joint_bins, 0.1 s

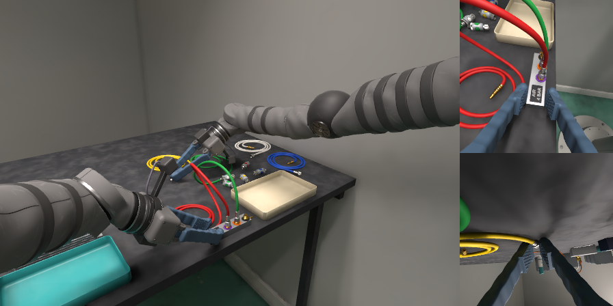R joints 58 29 -18 21 114 -91 114, 732 -366 19, 42 70 -57, -86 51 -1, 9. L joints 79 3 -112 61 -40 53 -106, 499 -201 25, -31 -75 -59, -92 38 0, 27. Camera 234 183 396, 46 -80 -39, -86 -50 1

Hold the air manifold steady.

122 131 128 142 130 125 136 16 128 128 128 128 128 128 128 35
